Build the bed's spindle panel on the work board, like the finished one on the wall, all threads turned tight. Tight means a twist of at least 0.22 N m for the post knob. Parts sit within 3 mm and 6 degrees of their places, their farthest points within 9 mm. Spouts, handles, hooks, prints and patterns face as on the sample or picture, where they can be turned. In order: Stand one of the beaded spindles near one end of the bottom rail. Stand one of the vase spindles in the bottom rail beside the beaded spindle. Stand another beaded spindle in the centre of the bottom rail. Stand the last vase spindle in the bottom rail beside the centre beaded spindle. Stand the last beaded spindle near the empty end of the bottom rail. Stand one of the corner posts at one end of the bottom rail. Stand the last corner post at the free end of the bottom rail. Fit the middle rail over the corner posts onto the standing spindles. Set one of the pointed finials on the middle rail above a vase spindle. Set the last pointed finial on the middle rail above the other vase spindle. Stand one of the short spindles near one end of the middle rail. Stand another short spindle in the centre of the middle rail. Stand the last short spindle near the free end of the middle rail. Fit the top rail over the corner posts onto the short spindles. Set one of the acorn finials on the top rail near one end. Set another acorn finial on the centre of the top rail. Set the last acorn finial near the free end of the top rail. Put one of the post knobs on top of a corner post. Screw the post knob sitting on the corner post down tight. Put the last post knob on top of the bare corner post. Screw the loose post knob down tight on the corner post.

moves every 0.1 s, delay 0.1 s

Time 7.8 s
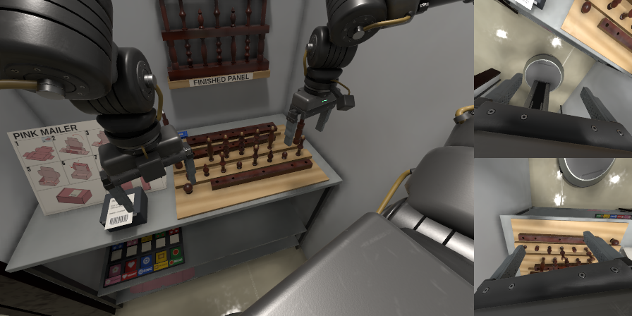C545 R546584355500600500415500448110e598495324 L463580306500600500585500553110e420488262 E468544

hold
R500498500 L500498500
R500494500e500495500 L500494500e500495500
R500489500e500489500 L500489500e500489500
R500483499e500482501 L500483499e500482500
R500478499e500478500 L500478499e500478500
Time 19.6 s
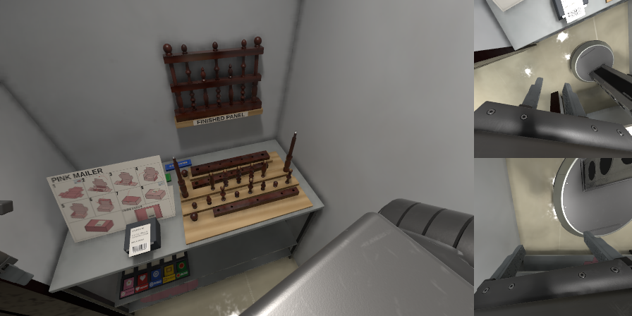C545 R568753260498600500414498448110e608631249 L381622282500600500595500469038e355531235 E468544

B500500421
R501500500 B500500418
Re501500504 L501499500 B500500416
B500500414
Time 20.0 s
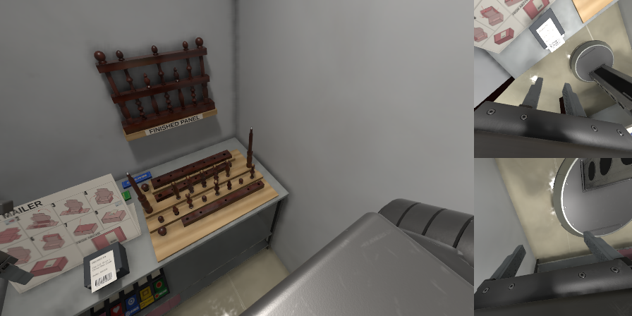C545 R568753260498600500414498448110e608631249 L380622282500600500595500469038e355531236 E468544

B500500415
R500500500 B500500415
B500500415
B501500415
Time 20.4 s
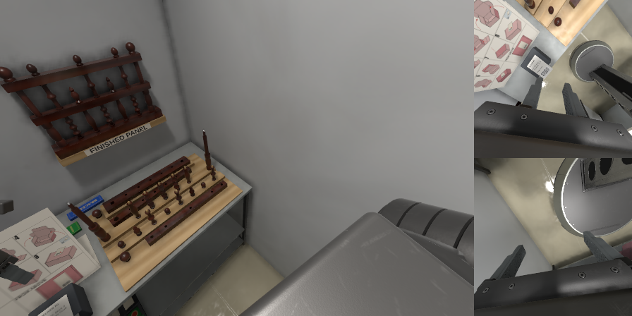C545 R568753259498600500414498448110e608631249 L381622282500600500595500469038e355531236 E468544

B500500417
B500500421
B500500423
B501500427
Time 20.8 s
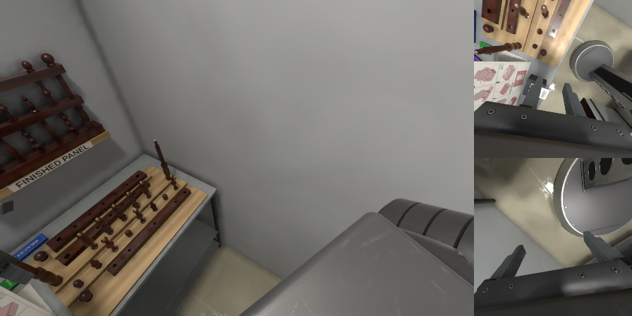C545 R568753259498600500414498448110e608631250 L381622282500600500595500469038e355531235 E468544

L500500499 B500500430
B500500436
B500500442
B500500447
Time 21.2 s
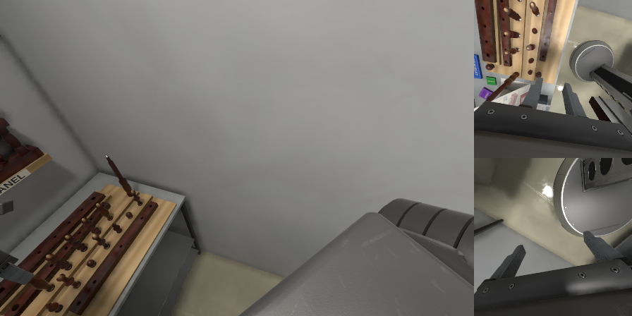C545 R568753259498600500414498448110e608631250 L381622282500600500595500469038e355531234 E468544

B500500451
L500500499 B500500457
B500500463
B500500470
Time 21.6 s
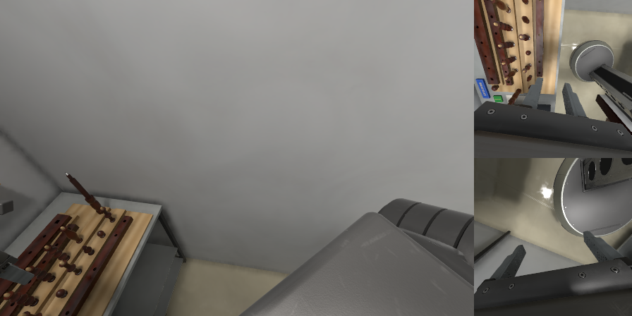C545 R568753259498600500414498448110e608631251 L381622282500600500595500469038e355531232 E468544

L499500499 B500500477
R499500501 B500500484
L499500498 B500500491
B502500497
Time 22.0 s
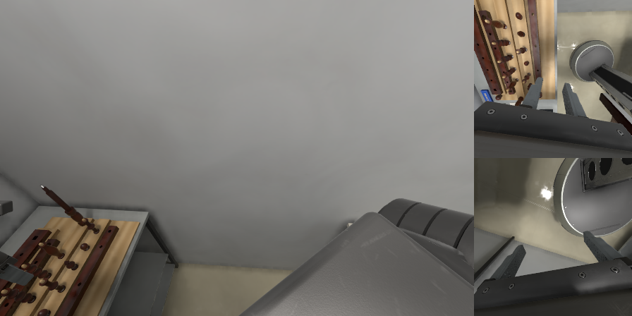C545 R568754260498600500414498448110e607631252 L380622281500600500595500469038e355531231 E468544

B508500504
B519500511
B532501518
B544501525
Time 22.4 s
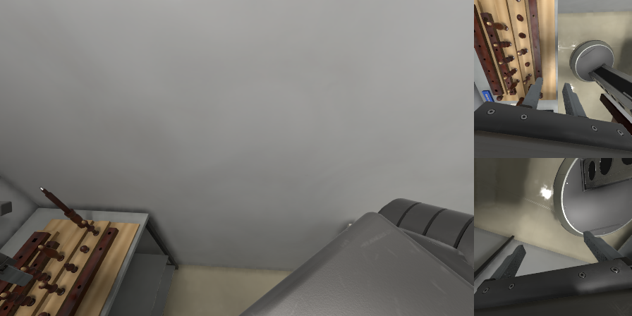C545 R567754261498600500414498448110e604631257 L380621282500600501595501469038e352532232 E468544

B552501528
B559502531
L499500500 B563502535
B565502536
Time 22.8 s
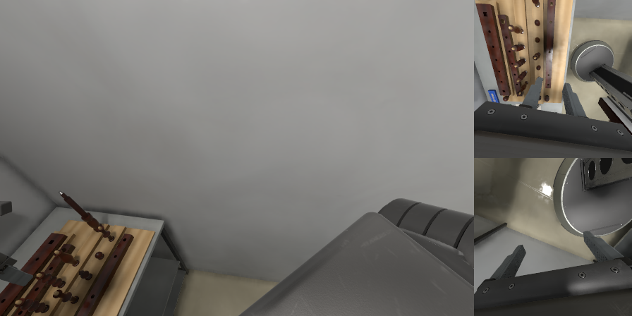C545 R568754260498600500414498448110e605631257 L380622281500600500595500469038e352531231 E468544

B563502535
B561502534
B555502530
B548501525
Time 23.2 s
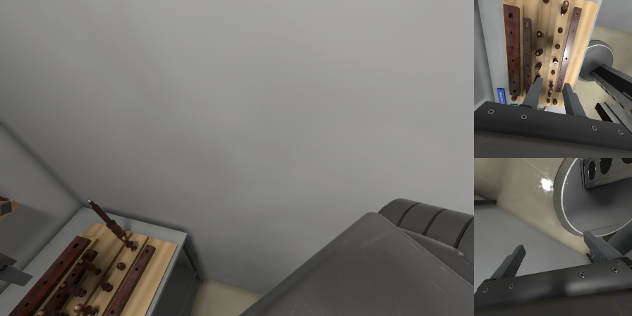C545 R568754259498600499414498448110e606631256 L380622281500600500595500469038e353531230 E468544

B538501520
B526501514
B514501508
L503498497
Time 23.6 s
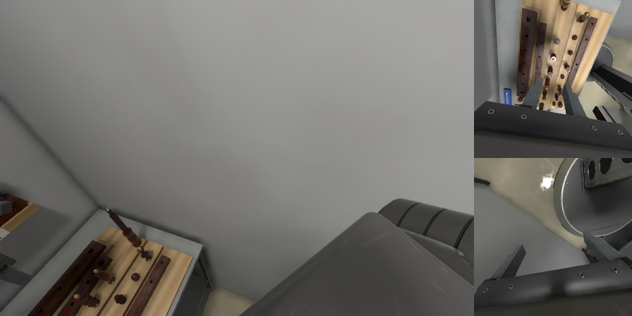C545 R568753259498600499414498448110e608631252 L381622281500600500595500469038e355531229 E468544

hold
hold
hold
hold
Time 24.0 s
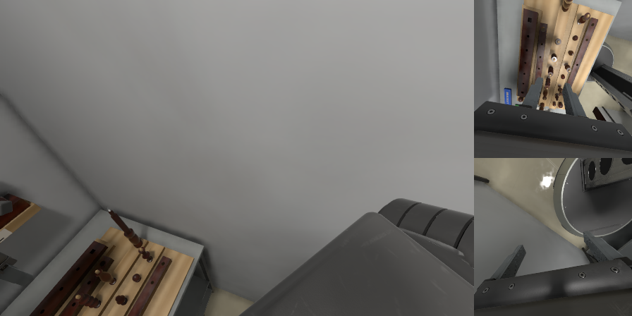C545 R567754260498600500414498448110e607631253 L380622281500600500595500469038e354531231 E468544

E502500
E515501
E541503
E574506
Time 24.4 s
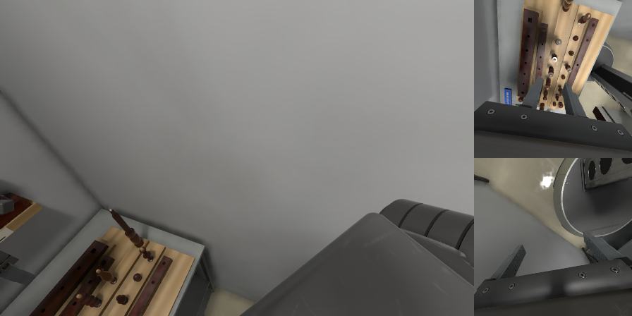C545 R569753258498600500413498451110e608631249 L382622285500600500594500466038e355531235 E470544

E605509
E631511
E646513
R500500499 E651513
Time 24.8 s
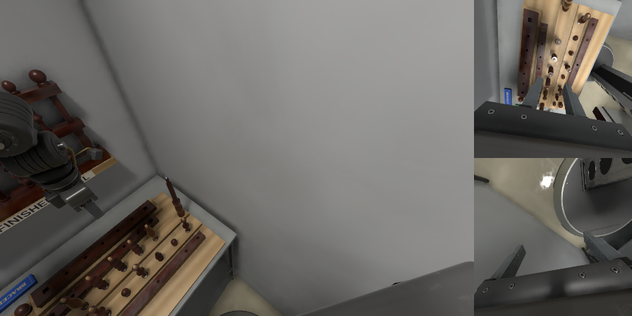C547 R574753225498600501400498494110e606630201 L418621330500600500570500428038e371531297 E495546

E643512
E624511
L501500500 E597508
E563505
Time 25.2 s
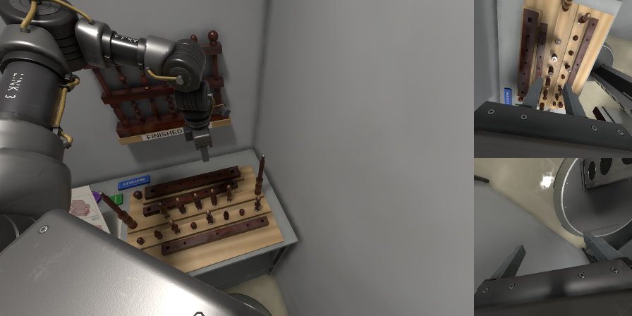C550 R558752184499600502414498551110e571629146 L489620359500600500517500401038e432530358 E530549

hold
hold
hold
hold
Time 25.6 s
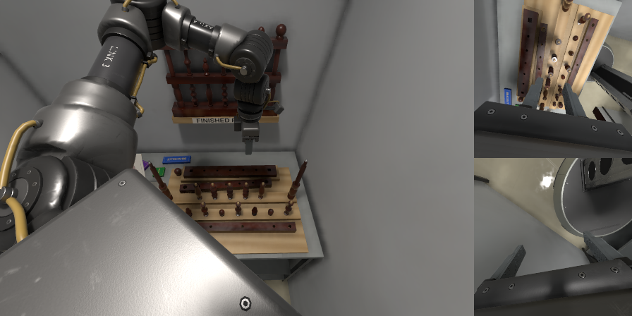C551 R550751175499600502423498564110e557629136 L510620359500600500501500400038e453529367 E539550

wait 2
L500508500
L500519499
L500538499
L500552499
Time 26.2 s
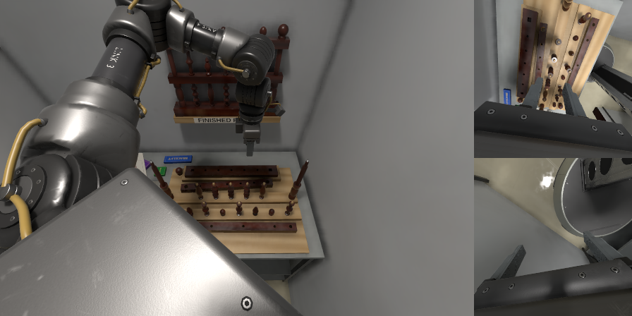C551 R550751175499600502423498564110e556629136 L510625359500600500501500400038e455534368 E539550

L500560500e513537505
L500561499
L500561499
L500561498
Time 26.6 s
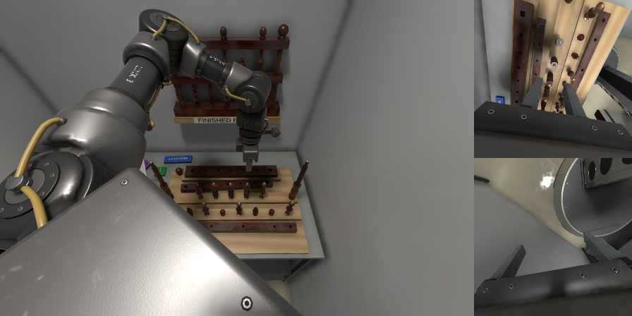C551 R550752175499600502423498564110e556629135 L510649359500600500501500400038e460550370 E539550

L500560499e513541498
L501560499500501500500e513541496
L501560499e513541494
L500559499e513542492
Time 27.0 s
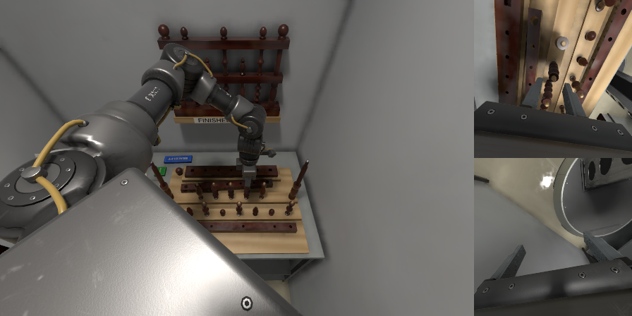C551 R550751175499600502423498564110e556629135 L510673358499600499500499400038e465567368 E539550

L500550499e508536492
L501537499e501533492
L500520500
L500507500
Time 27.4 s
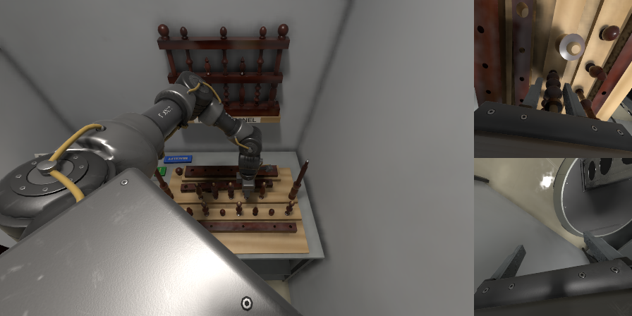C551 R550752175499600502423498564110e556629135 L510691358499600499500499400038e467579365 E539550

hold
hold
hold
hold
L500499500500500500462
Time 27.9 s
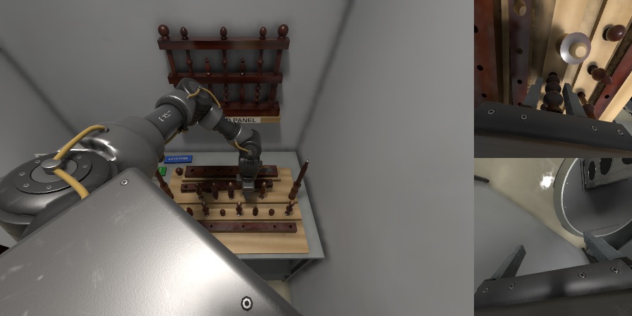C551 R550752175499600502423498564110e556629136 L510692358500600500500500400038e467580365 E539550

hold
hold
L500497500
L501485501
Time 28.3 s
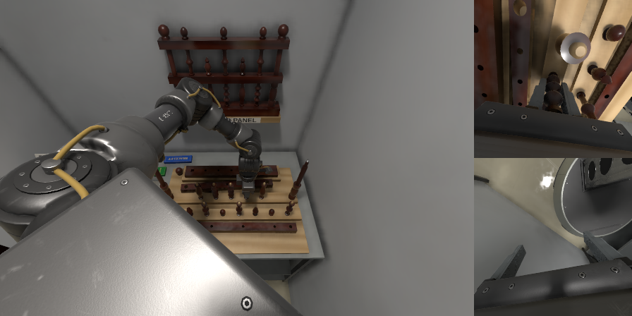C551 R550752175499600502423498564110e556629136 L510691358500600500500500400026e467579365 E539550

L502471504
L507461516
L512459528
L518472542500500500500
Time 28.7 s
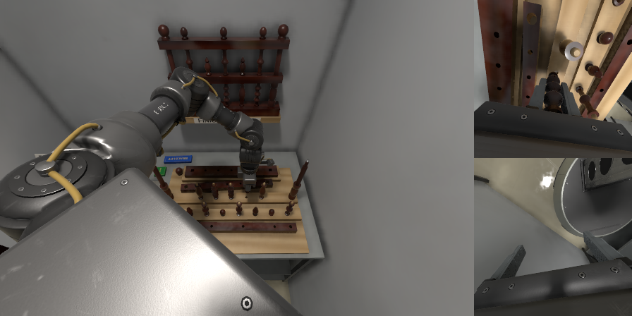C551 R550752175499600502423498564110e556629136 L513678364500600500500500400026e465570368 E539550

L522489552e523492498
L523502556e533502494
L523507556e539509490
L519510545e536514487
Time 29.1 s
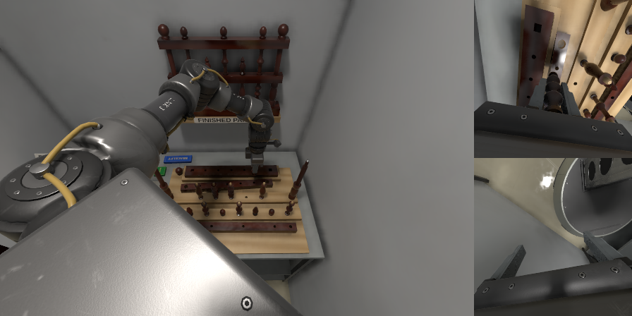C551 R550751175499600502423498564110e556629135 L522676384500600499500499400026e476569365 E539550

R500500500 L512511531
L505508515
L501504506
hold
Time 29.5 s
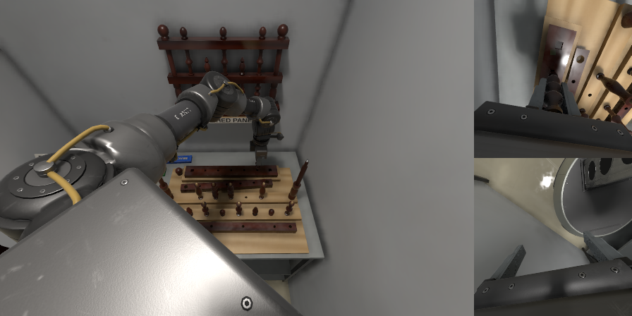C551 R550752175499600502423498564110e556629136 L525679393500600500500500400026e484574362 E539550

hold
hold
L501500499
hold
L501500498
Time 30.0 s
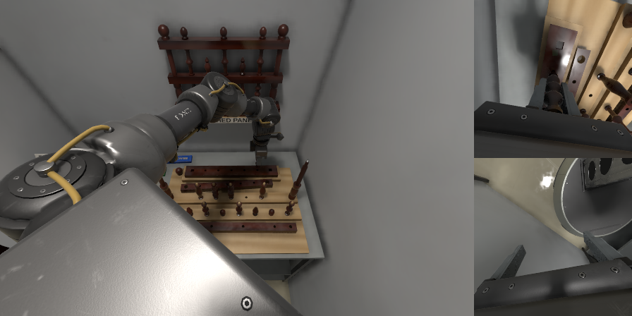C551 R550752175499600502423498564110e556629136 L525679393500600500500500400026e485574362 E539550

hold
hold
hold
L500505500
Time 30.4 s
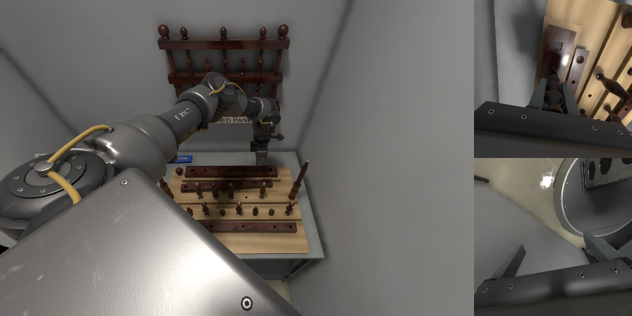C551 R550752175499600502423498564110e556629136 L526679392500600500500500400026e485574362 E539550

L500511501
L500513500
L500511500
L499510500
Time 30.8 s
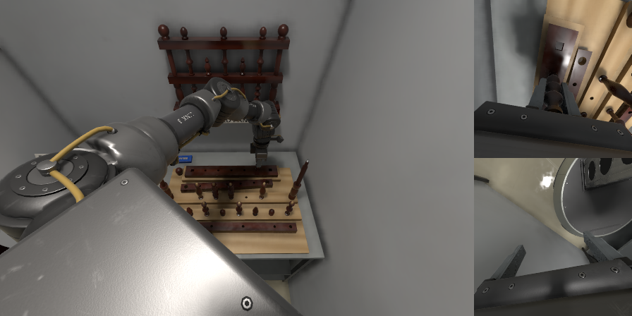C551 R550752175499600502423498564110e556629135 L526684393500600500500500400026e486578360 E539550

L499510500
L500512500
L500515500
hold
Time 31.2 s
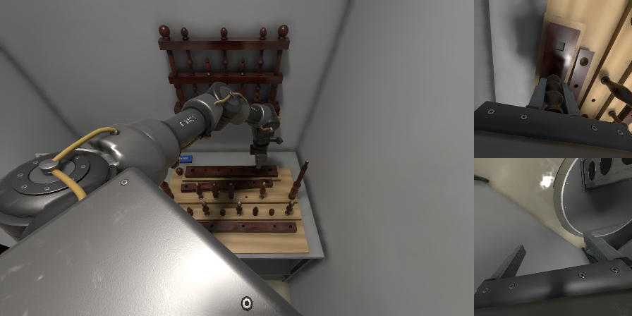C551 R550752176499600502423498564110e557629137 L526686394500600500500500400026e488580360 E539550

hold
hold
L500504499
L500501499500500500514
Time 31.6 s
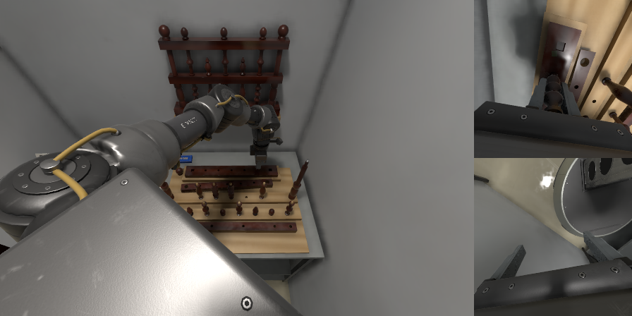C551 R550752176499600502423498564110e556629136 L526686394500600500500500400026e488581360 E539550

L500500499
hold
hold
hold
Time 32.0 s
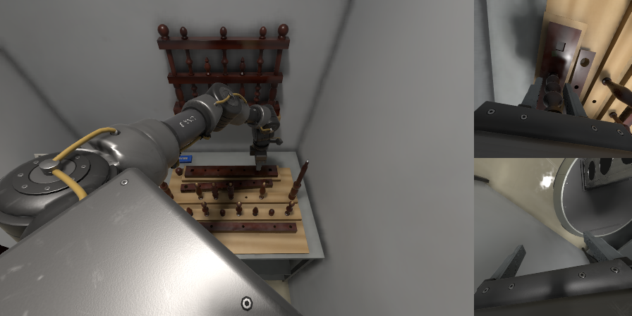C551 R550752175499600502423498564110e556629135 L525686393500600500500500400040e487580359 E539550

hold
L500498501
L499488501
L499474500
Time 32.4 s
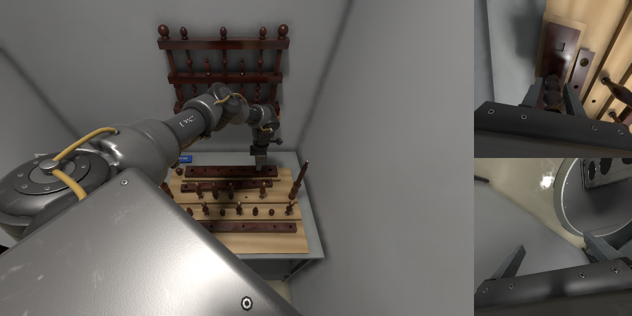C551 R550752175499600502423498564110e556629135 L525685393500600500500500400040e486579360 E539550

L500459500
L500450498e483460513
L501446492e483456512
L501449483
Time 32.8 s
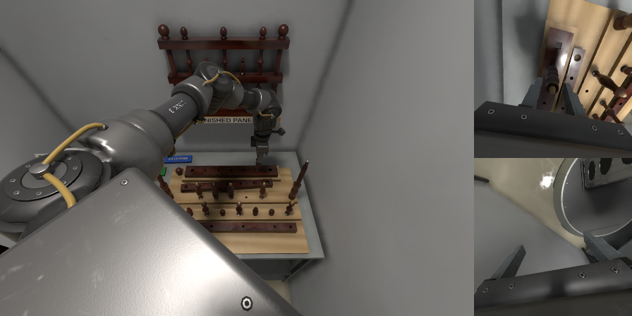C551 R550751175499600502423498564110e556629135 L526666392500600501500501400040e480564365 E539550

L503461469
L504476457
L504493449
L505506447
